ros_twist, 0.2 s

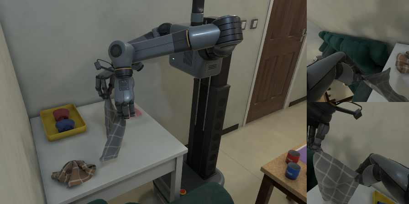R 592 80 1066, 25 29 -92, 94 14 30, 0, tips 14 44 123, 24 50 125, 6 52 127, -13 48 121. L 598 275 1072, -14 -17 -98, -38 -90 21, 0, tips 14 -42 123, 24 -50 125, 6 -50 126, -13 -48 121. Base. Camera 861 925 1477, -46 -76 -46, -86 51 0

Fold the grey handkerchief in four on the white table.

right_twist: {linear: {x: 0.000, y: 0.000, z: 0.000}, angular: {x: 0.00, y: 0.00, z: 0.00}}
right_gripper: {position: 0.001}
right_thumb: {thumb_x: 0.000, thumb_y: 0.000, thumb_z: 0.000}
right_index: {index_x: 0.000, index_y: 0.000, index_z: 0.000}
right_middle: {middle_x: 0.000, middle_y: 0.000, middle_z: 0.000}
right_ring: {ring_x: 0.000, ring_y: 0.000, ring_z: 0.000}
left_twist: {linear: {x: -0.003, y: 0.002, z: -0.005}, angular: {x: -0.23, y: 0.26, z: 0.57}}
left_gripper: {position: 0.000}
left_thumb: {thumb_x: 0.000, thumb_y: 0.000, thumb_z: 0.000}
left_index: {index_x: 0.000, index_y: 0.000, index_z: 0.000}
left_middle: {middle_x: 0.000, middle_y: 0.000, middle_z: 0.000}
left_ring: {ring_x: 0.000, ring_y: 0.000, ring_z: 0.000}
cmd_vel: {linear: {x: 0.000, y: 0.000}, angular: {z: 0.00}}
